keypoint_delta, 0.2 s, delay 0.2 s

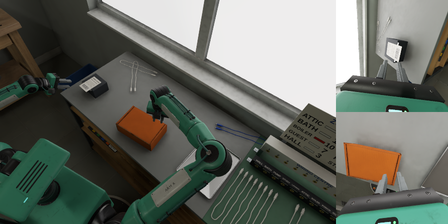R -18 913 622, -5 100 6, 98 6 -20, 28. L -540 921 864, 58 57 58, -40 82 -40, 26. Base. Camera 1888, 3 80 59, 100 -4 0

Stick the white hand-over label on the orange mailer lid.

R477494497517505501507499474 L500500500 B500500500
